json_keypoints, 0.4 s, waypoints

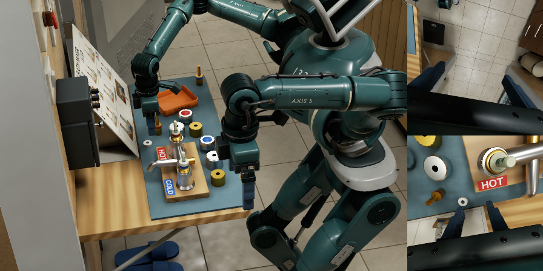R 491 -183 103, 1 0 -100, 1 100 0, 43. L 371 466 396, 0 0 -100, 0 100 0, 110. Base. Camera 601 1456 1263, -13 -80 -59, -98 19 -4
{"right": {"points": [489.7, -183.8, 222.6, 490.7, -214.8, 102.5, 491.2, -152.0, 102.7]}, "left": {"points": [371.3, 466.2, 515.9, 371.4, 531.3, 395.9, 371.3, 401.3, 395.9]}, "base": [0.0, 0.0, 0.000]}

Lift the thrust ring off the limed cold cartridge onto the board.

{"right": {"points": [448.1, -56.3, 284.0, 448.8, -87.2, 163.9, 449.2, -24.4, 164.2]}, "left": {"points": [371.4, 466.5, 515.3, 371.4, 531.5, 395.3, 371.4, 401.5, 395.3]}, "base": [-0.2, -0.1, 0.000]}
